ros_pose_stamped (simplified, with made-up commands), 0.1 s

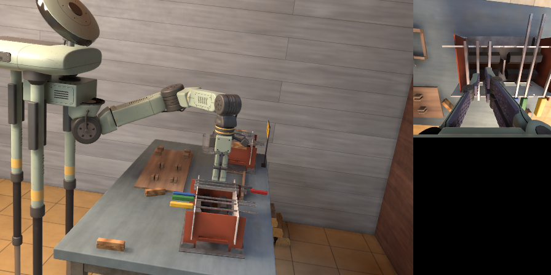R 766 -171 175, 0 0 -100, 8 -100 0, 11. Base. Camera 815 -1494 659, -8 96 -26, 99 11 11
pose: {position: {x: 0.7656, y: -0.1713, z: 0.1745}, orientation: {x: -0.999, y: -0.041, z: -0.002, w: 0.001}}
gripper: {position: 0.0110}
base: {forward: 0.0000, left: 0.0000, turn_left: 0.000}

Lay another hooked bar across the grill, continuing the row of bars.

pose: {position: {x: 0.7744, y: -0.1237, z: 0.1815}, orientation: {x: -0.999, y: -0.041, z: -0.002, w: 0.001}}
gripper: {position: 0.0150}
